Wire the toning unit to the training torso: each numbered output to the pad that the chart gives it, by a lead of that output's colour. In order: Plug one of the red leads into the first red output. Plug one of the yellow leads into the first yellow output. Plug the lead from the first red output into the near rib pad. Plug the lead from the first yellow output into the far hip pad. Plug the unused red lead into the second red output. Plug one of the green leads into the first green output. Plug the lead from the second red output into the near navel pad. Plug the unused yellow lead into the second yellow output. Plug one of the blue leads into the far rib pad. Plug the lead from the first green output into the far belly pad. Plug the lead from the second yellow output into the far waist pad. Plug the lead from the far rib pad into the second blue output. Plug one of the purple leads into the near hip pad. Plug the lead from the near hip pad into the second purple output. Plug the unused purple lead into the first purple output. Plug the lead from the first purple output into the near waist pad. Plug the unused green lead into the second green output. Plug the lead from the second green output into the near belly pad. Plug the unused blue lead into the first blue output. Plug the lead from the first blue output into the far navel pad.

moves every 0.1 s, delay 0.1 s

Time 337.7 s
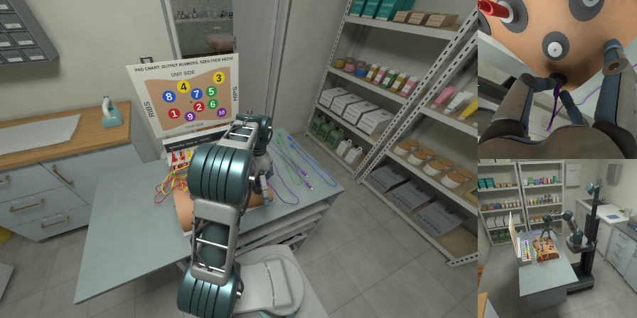C545 R519640358506599492597495522017t500482657i613500647m500519658r387500647e493556297

R502454498504500503500i510500492r490500492
R501447500505500505500i507500494r493500494
R504456516505498504500i504500496r496500496
R508473540503496503500
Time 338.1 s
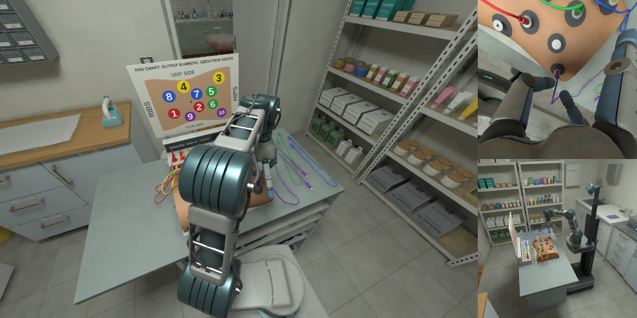C545 R520620360502600499597498523018t500481658i623500640m500519658r377500639e492553294

R511493559501494502500
R514507566500493501500i501500499r499500499
R514518565500492500500e518525564
R513526564501492500500e517528561
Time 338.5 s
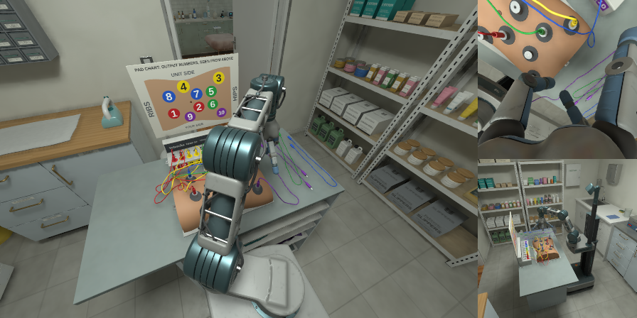C545 R525620386500600499595500532018t500481658i624500638m500519658r376500638e499560319

R513530563501494500500e519531559
R513531562501497500500e519530558
R513532562e519531557
R512532563
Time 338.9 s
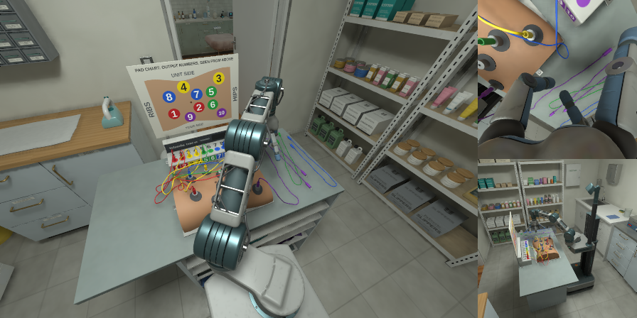C545 R530634412500600499593500538018t500481658i624500638m500519658r376500638e507574344

R512531562
R512530560
R511527553
R509522543e524525537
